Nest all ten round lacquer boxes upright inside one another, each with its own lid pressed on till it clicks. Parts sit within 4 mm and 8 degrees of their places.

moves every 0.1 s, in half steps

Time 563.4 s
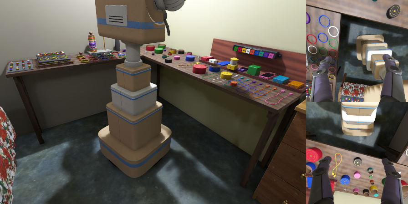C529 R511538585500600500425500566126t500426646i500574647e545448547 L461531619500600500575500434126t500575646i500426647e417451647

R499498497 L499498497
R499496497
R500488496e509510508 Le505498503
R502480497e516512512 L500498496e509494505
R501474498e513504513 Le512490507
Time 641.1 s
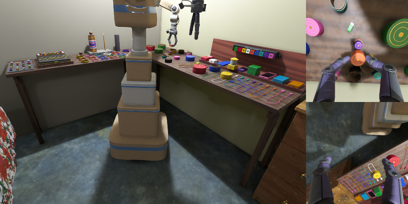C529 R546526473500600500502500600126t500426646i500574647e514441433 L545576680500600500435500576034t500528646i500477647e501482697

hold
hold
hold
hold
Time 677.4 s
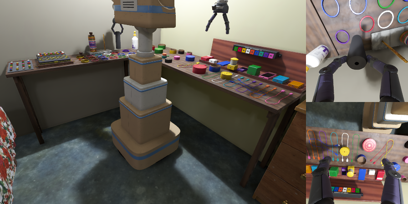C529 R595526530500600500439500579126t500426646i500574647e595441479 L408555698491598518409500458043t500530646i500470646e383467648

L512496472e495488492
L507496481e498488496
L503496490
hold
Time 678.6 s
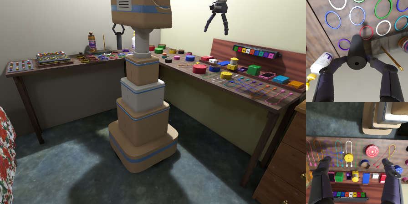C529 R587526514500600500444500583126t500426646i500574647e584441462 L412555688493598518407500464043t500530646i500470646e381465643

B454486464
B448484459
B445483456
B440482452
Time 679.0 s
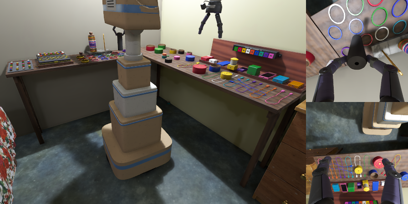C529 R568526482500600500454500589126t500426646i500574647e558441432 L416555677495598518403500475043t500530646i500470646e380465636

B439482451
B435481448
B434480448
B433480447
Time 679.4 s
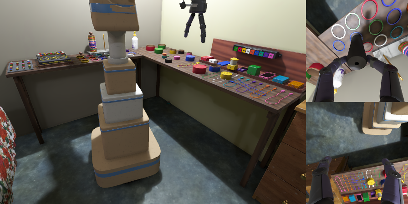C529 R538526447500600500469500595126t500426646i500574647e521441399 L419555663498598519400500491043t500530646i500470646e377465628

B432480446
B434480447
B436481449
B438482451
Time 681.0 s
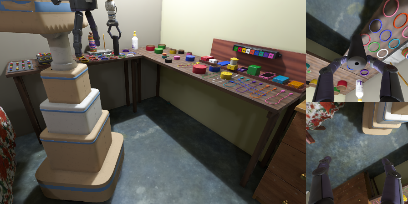C529 R446526382500600500507500600126t500426646i500574647e412441344 L416555627505598518404500529043t500530646i500470646e364465611

hold
hold
hold
hold
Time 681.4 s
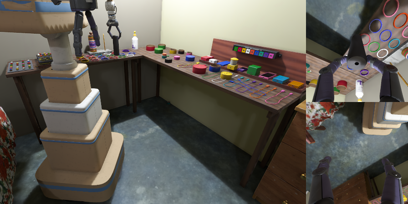C529 R446526382500600500507500600126t500426646i500574647e412441344 L416555627505598518404500528043t500530646i500470646e364465611

hold
L509496496
L520498494
L538504491
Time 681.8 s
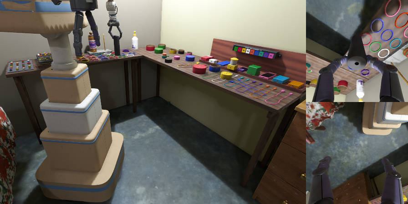C529 R446526382500600500507500600126t500426646i500574647e412441344 L418555627505598518404500528043t500530646i500470646e367465612

L552508487501498498500
L552510487503490490500
L547512489507480481500
L542516488508476475500
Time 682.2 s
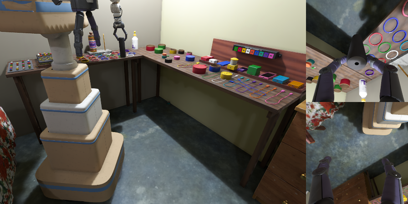C529 R446526382500600500507500600126t500426646i500574647e412441344 L430559625510597521402506521043t500530646i500470646e375467613

L540520489508476475500
L538526491507476476500
L538532491507476476500
L533534492508476475500
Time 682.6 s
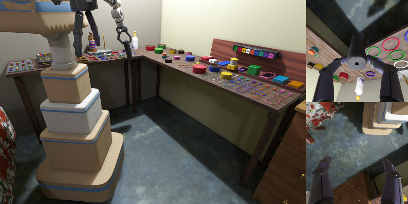C529 R446526382500600500507500600126t500426646i500574647e412441344 L440565623522593530403523503043t500530646i500470646e380469614

L527536493508476475500
L525540494506476475500
L521542496507476476500
L517544499508474475500
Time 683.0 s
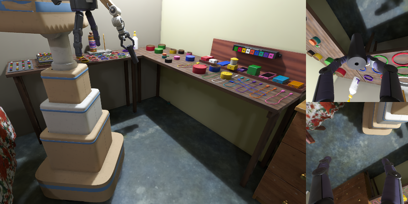C529 R446526382500600500507500600126t500426646i500574647e412441344 L446575623532586540409540487043t500530646i500470646e390472614

L514546499508476475500
L510548499508476475500
L507548500507476476500
L505552499507476476500e552560476
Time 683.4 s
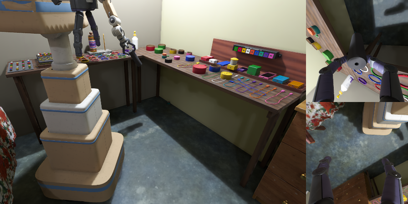C529 R446526382500600500507500600126t500426646i500574647e412441344 L449586623538577552422557473043t500530646i500470646e404480611

L505550499507476476500e540566473
L503550499507476476500
L504550500507476476500
L505550499507476476500
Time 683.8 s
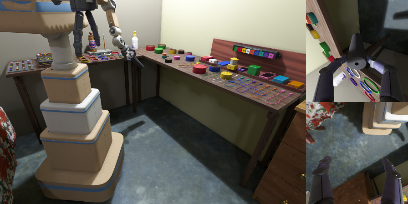C529 R446526382500600500507500600126t500426646i500574647e412441344 L451598624540567563439571464043t500530646i500470646e412495604

L505548499509476477500
L504544500508478479500
L503540499507480481500
L503530499505484484500
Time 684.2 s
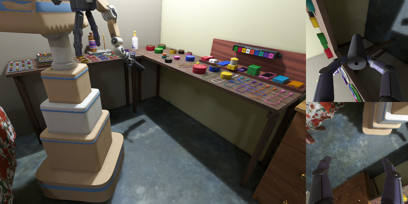C529 R446526382500600500507500600126t500426646i500574647e412441344 L453609625538556573458581459043t500530646i500471646e414511594

L503524499505488489500
L501516498502492492500
L498508499501494494500e490520485
Le491512492
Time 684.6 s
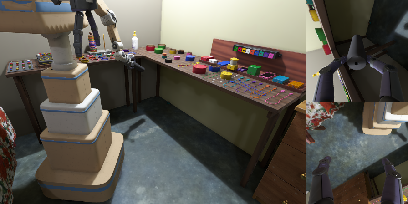C529 R446526382500600500507500600126t500426646i500574647e412441344 L453613625536552577467585458043t500530646i500471646e413518588

hold
hold
hold
hold
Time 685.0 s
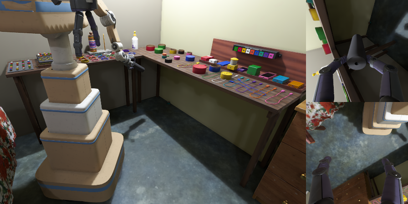C529 R446526382500600500507500600126t500426646i500574647e412441344 L453613625536552577467585458043t500530646i500471646e412518588

hold
L500496500
hold
hold
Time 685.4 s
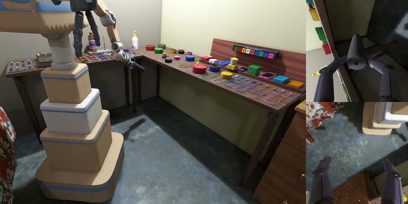C529 R446526382500600500507500600126t500426646i500574647e412441344 L453613625536552577467585458043t500530646i500471646e412518588

hold
L498498499e492506498
Le477512500
Le468518499
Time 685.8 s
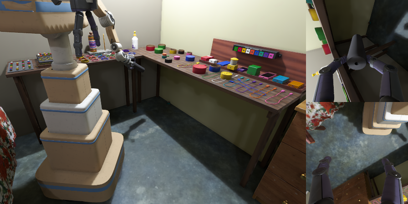C529 R446526382500600500507500600126t500426646i500574647e412441344 L453613625536553577467585458043t500530646i500471646e410519588

Le465520495
L498496499e465522488
Le465524484
Le466526479
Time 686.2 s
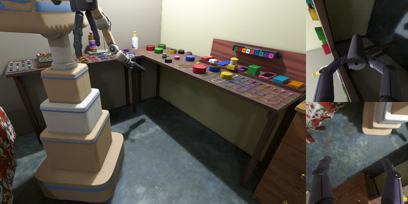C529 R446526382500600500507500600126t500426646i500574647e412441344 L453613625536553577467584458043t500530646i500471646e402523586

Le466528475
Le471528471
Le473528467
Le473528463
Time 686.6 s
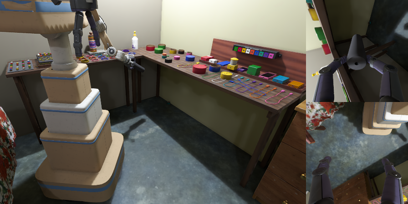C529 R446526382500600500507500600126t500426646i500574647e412441344 L453613625536553577467585458043t500530646i500471646e395529581

L499496497e478528459
Le482526456
Le488520462
L497496501
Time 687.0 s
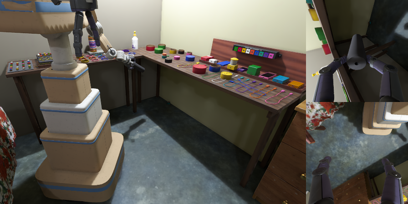C529 R446526382500600500507500600126t500426646i500574647e412441344 L453613625536552577467585458043t500530646i500471646e390534572

hold
hold
hold
R497500501 L498498499
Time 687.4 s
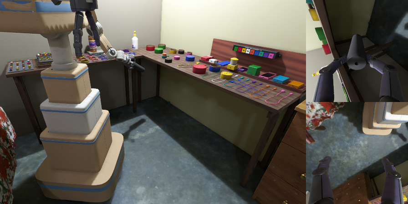C529 R446526382500600500507500600126t500426646i500574647e412441344 L453613625536552577467585458043t500530646i500471646e390535572

R497506501e504516498 L498504499e499512490
R498512499e505530496 L498512499e498520487
R497518498e503536495 L498518499e498526492
R498524499e505540496 L497522501e498532492
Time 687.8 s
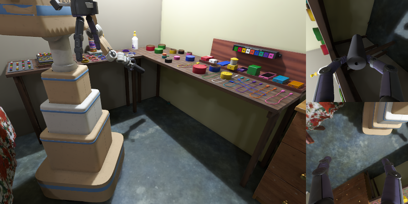C529 R446530382500600500507500600126t500426646i500574647e413446343 L453617625536552577467585458043t500530646i500471646e390538570

R498530499e507546497 L497528501e498536492
R497536501e507550497 L498534499e501540491
R497540501e507554497 L498542499e504544486
R497546501e507556497 L498548499e508548484
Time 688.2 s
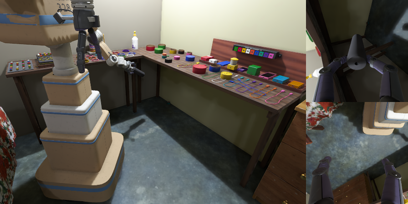C529 R446539382500600500507500600126t500426646i500574647e414457342 L453626625536552577467585458043t500530646i500471646e390547568

R498546499e505552499 L498544499e507546488
R498542499e505546499 L498540499e505544491
R497538501e503542499 L500536500e501542494
R497536501e503540499 L500536500e499542497
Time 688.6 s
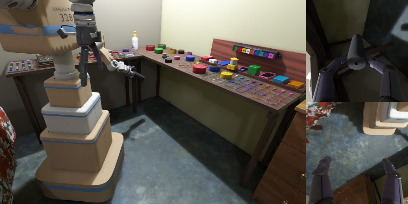C529 R446549382500600500507500600126t500426646i500574647e414468342 L453636625536552577467585458043t500530646i500471646e391557566

R498538499e504542500 L498538499e500542496
R498538499e504542500 L497538501e500544496
R497538501e504540500 L498536499e499542497
R497540501e504542500 L498540499e500544496
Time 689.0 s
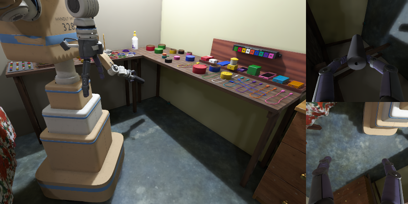C529 R446558382500600500507500600126t500426646i500574647e415477342 L453645625536552577467585458043t500530646i500471646e391566565

R497542501e504544500 L498540499e501544494
R498540499e504542500 L497538501e500544496
R498536499e503538499 L499534502e498540499
R497538501e504540500 L498538499e502542497
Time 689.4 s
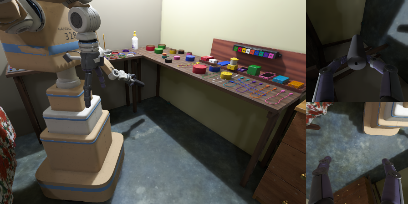C529 R446568382500600500507500600126t500426646i500574647e415486341 L453654625536552577467585458043t500530646i500471646e390576565

R497538501e504542500 L498538499e500542496
R500538500e504542500 L498536499e499544497
R498540499e504542500 L498540499e500544496
R497540501e504542500 L497540501e500544496
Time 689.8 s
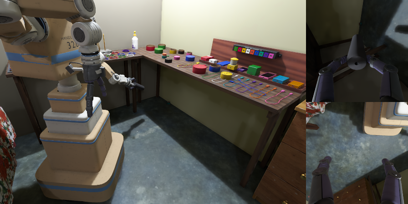C529 R446577382500600500507500600126t500426646i500574647e416496341 L453664625536552577467585458043t500530646i500471646e390586564

R497538501e504542500 L499536502e499542497
R497538501e505542499 L500538500502500501500e502542497
R498544499e507544500 L498542499e504546493
R500540500e507544500 L498540499500500500500e500544496
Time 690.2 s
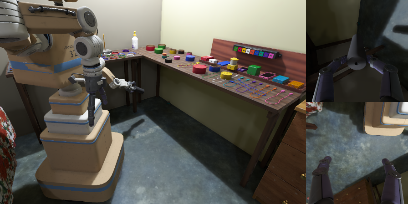C529 R446587382500600500507500600126t500426646i500574647e416505341 L453673625536552578467585458043t500530646i500471646e390595563

R497536501e505540499 L500536500e497540498
R497540501e505542499 L497538501e499542497
R498538499e505540499 L497536501e499542497
R498536499e505540499 L498536499e500542496
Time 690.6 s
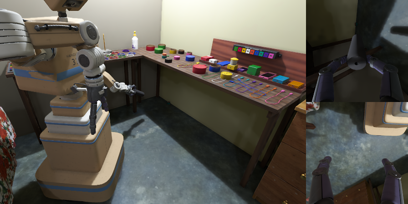C529 R446595382500600500507500600126t500426646i500574647e417514340 L452682625536552577467585458043t500530646i500471646e390605563

R497540501e507542500 L498540499e503542495
R497536501e507540500 L500536500e499542497
R497538501e505542499 L500538500e500542496
R500538500e507540500 L498536499e500542496
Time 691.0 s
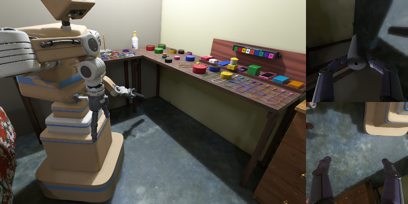C529 R446604382500600500507500600126t500426646i500574647e417523340 L452691625536552577467585458043t500530646i500471646e390614562

R498542499e507542500 L498540499e503544495
R497536501e505540499 L500534500e499542497
R497538501e507542500 L500536500e500542496
R500538500e507542500 L500540500e503542495
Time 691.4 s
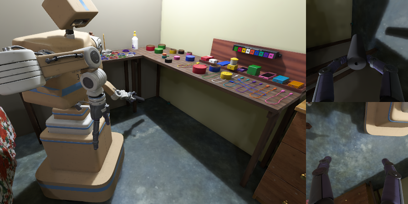C529 R446614382500600500507500600126t500426646i500574647e418532339 L452700625536552577467585458043t500530646i500471646e390623561

R500536500e505540499 L500538500e501542494
R497538501e505540499 L500536500e501542494
R497538501e505542499 L500536500e499542495
R498532499e505540499 L500530500e495542497
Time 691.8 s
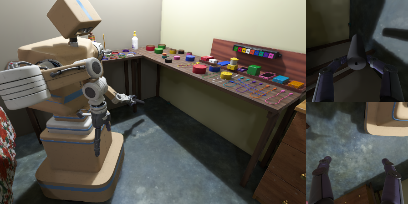C529 R446622382500600500507500600126t500426646i500574647e419541338 L453709625536552577467585458043t500530646i500471646e390633560

R498524499e503536499 L500524500e489540498
R497518501e503526499 L500518500501500498500e494530494
R499512502e504516500 L500512500e501518491
R500508500 L501506498e505510491
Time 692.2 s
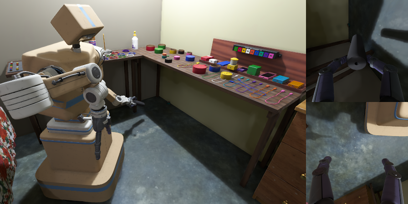C529 R446626382500600500507500600126t500426646i500574647e419547338 L453713625536552577467585458043t500530646i500471646e388639559

R498502499 Le503504495
hold
hold
hold
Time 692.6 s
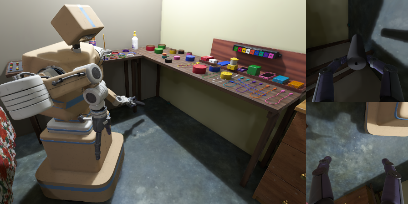C529 R446626382500600500507500600126t500426646i500574647e419548338 L453713625536552577467585458043t500530646i500471646e388640559

R499504502 L497504501e501506494
R499516502e506516501 L497516501e503520488
R498530499e507532500 L497528501e502534485
R498542499e508544498 L496540500e502542485
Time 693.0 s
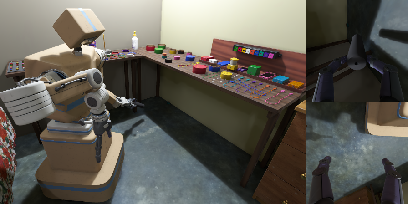C529 R446632382500600500507500600126t500426646i500574647e420552338 L453718625536552577467585458043t500530646i500471646e389644557

R498550499501500503500e509538501 L497548501500500500500e509546485
R498554499e510530503 L497552498e513546487
R499550502501500503500e511534502 L498544499e508542491
R496548502501500505500e515542502 L497536501e502540492
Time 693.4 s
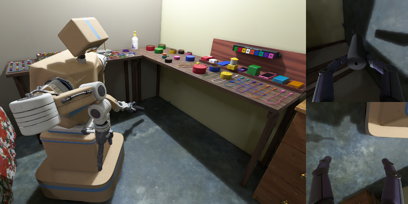C529 R446644382497600500507500600126t500426646i500574647e422560338 L452729625536552577467585458043t500530646i500471646e390653554

R497548501501500505500e516546500 L500534500e500540493
R498546499500500504500e514546499 L500534500e501540494
R496552500500500507500e519550500 L498540499e504542493
R495552501500500507500e519552500 L500538500e504542493
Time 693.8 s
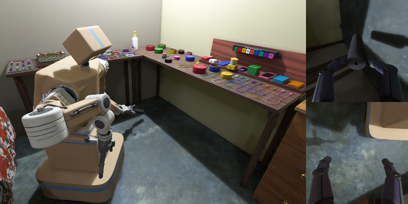C529 R445655382492600501507500600126t500426646i500574647e425570338 L452738625536552577467584458043t500530646i500471646e390663553

R496550500500500507500e519550500 L500536500e504542493
R496548500501500505500e516548500 L501534498e502540492
R497548501501500505500e516548500 L503534499e505540491
R495548501500500507500e519548500 L503534499e503542490
